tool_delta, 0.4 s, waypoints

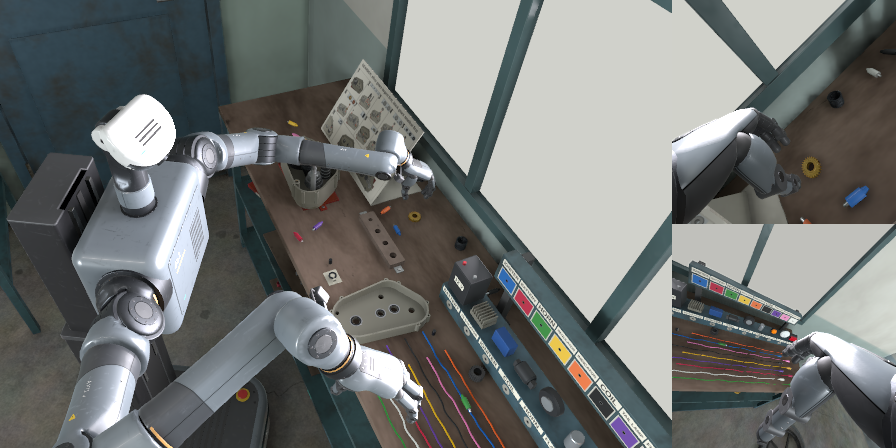R 102 853 400, 0 100 0, 100 0 -9, 96, tips 17 -13 122, 29 106 123, 6 107 125, -18 107 121. L 299 1201 1197, -1 100 0, -97 0 -25, 45, tips 17 -16 124, 26 -78 124, 6 -77 125, -13 -40 66. Base. Camera 1303, 4 75 66, 100 -5 0

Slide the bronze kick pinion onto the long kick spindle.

R500500500 L506490547501500502499t500499500i500501500r500500500 B500500500
